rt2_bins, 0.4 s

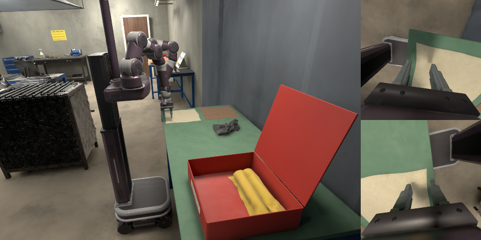R 259 59 42, 0 0 -100, -100 1 0, 46. L 261 231 43, 0 -1 -100, 100 -1 0, 48. Base. Camera 182 -1377 631, 11 91 -40, 99 -14 -4

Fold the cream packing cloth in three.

0 126 133 108 127 131 128 130 129 133 109 129 131 128 126 128 128 128
